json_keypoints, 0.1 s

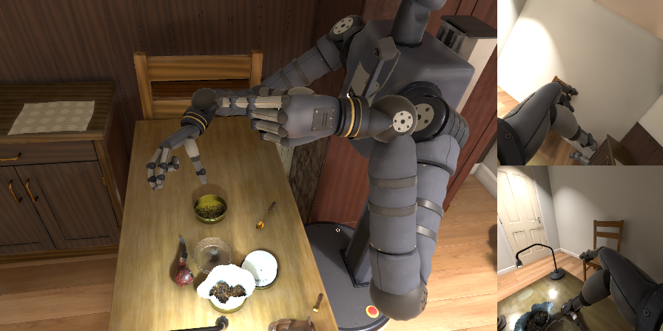R 581 161 251, -7 75 -65, 86 37 34, 96, tips 15 -12 123, 24 105 124, 6 106 125, -10 40 66, -21 39 60. L 464 281 535, 76 -64 -16, -65 -70 -29, 72, tips 15 12 123, 15 -105 124, 6 -44 75, -10 -40 66, -21 -39 60. Camera 550 749 822, -15 -73 -67, -99 15 5
{"right": {"points": [589.4, 70.2, 330.0, 531.5, 138.8, 231.5, 631.4, 182.3, 271.4], "thumb": [15.1, -12.3, 123.0], "index": [23.9, 105.4, 124.4], "middle": [5.9, 106.3, 125.3], "ring": [-9.9, 39.8, 65.9], "little": [-21.3, 38.8, 59.6]}, "left": {"points": [373.0, 356.8, 554.2, 433.9, 248.4, 521.9, 493.6, 312.7, 548.9], "thumb": [15.1, 12.3, 123.0], "index": [15.1, -105.4, 123.7], "middle": [5.9, -43.5, 74.7], "ring": [-10.2, -40.2, 65.8], "little": [-21.1, -38.6, 60.1]}}

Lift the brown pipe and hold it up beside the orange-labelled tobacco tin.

{"right": {"points": [574.5, 144.7, 299.1, 528.2, 180.8, 179.4, 610.4, 249.1, 224.5], "thumb": [14.9, -12.0, 123.1], "index": [23.6, 105.5, 124.3], "middle": [5.5, 106.3, 125.3], "ring": [-9.9, 39.9, 65.6], "little": [-20.7, 38.8, 59.6]}, "left": {"points": [373.2, 356.8, 554.3, 434.1, 248.4, 522.0, 493.7, 312.5, 549.0], "thumb": [15.0, 12.0, 123.1], "index": [15.0, -105.7, 124.2], "middle": [6.3, -43.6, 75.2], "ring": [-9.5, -40.4, 66.7], "little": [-20.8, -38.6, 59.9]}}
